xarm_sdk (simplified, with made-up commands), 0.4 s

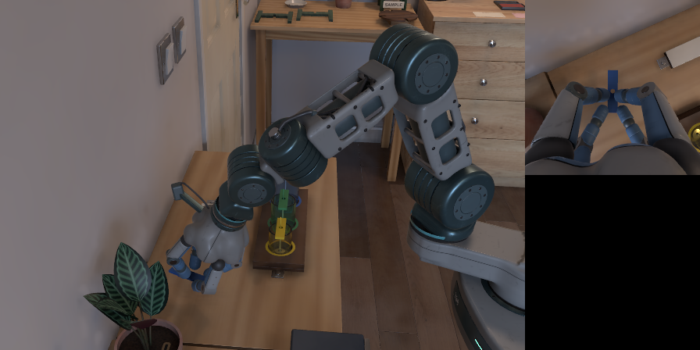R 645 -49 59, 37 -24 -90, -92 -24 -31, 24, tips 0 -19 156, 17 0 155, 0 24 157, -23 0 157. Base. Camera 571 705 714, -5 -85 -52, -100 5 0
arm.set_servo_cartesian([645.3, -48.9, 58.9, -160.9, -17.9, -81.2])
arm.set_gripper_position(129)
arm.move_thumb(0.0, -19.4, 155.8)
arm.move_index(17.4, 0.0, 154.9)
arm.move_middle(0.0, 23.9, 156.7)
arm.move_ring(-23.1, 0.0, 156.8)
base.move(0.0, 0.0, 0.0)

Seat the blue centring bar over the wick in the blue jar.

arm.set_servo_cartesian([613.1, -93.7, 84.0, -160.9, -18.1, -92.9])
arm.set_gripper_position(49)
arm.move_thumb(0.0, -19.2, 155.7)
arm.move_index(17.0, 0.0, 154.7)
arm.move_middle(0.0, 19.7, 155.2)
arm.move_ring(-19.1, 0.0, 155.4)
base.move(0.1, 0.0, 0.0)
